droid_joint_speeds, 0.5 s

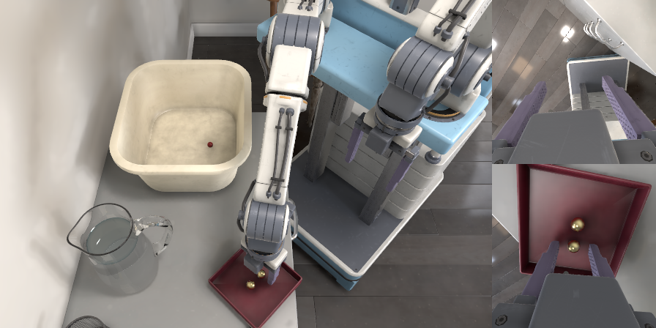R joints -34 70 57 0 54 28, 758 136 27, 0 0 -100, 10 -100 0, 42. L joints 2 -2 137 0 44 -2, 535 193 236, 0 0 -100, 0 -100 0, 80. Torso joints 773. Camera 977 311 822, -40 -41 -82, -71 71 0

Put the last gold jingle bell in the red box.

[0.00, -0.46, 0.40, 0.00, 0.06, 0.00, 0.47, 0.00, 0.00, 0.00, 0.00, 0.00, 0.00, 0.00, 0.000]
